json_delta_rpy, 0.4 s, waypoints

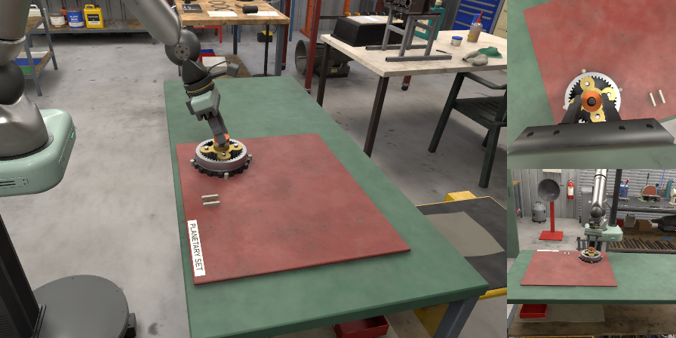R 533 -99 91, 36 -9 -93, -23 -97 0, 37. Camera 401 -926 525, 21 82 -54, 97 -23 4

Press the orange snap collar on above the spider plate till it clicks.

{"arm": {"position": {"x": -1.0, "y": -0.3, "z": -13.0}, "rotation": {"roll": 0.0, "pitch": 0.0, "yaw": -0.1}, "grip": 0.00}}
